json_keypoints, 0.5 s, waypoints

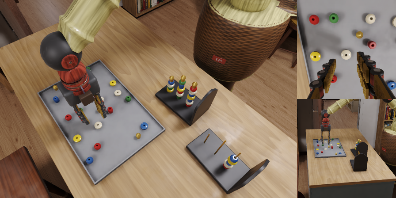R 750 -237 88, -1 1 -100, -94 34 1, 43. Base. Camera 920 93 668, -46 -31 -83, -55 84 0
{"arm": {"points": [751.1, -237.8, 208.3, 779.5, -247.7, 87.9, 720.4, -226.4, 88.6]}, "base": [0.0, 0.0, 0.000]}

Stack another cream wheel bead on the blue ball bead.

{"arm": {"points": [751.7, -240.2, 198.8, 780.8, -250.8, 78.7, 721.7, -229.5, 78.9]}, "base": [0.0, -0.2, 0.000]}
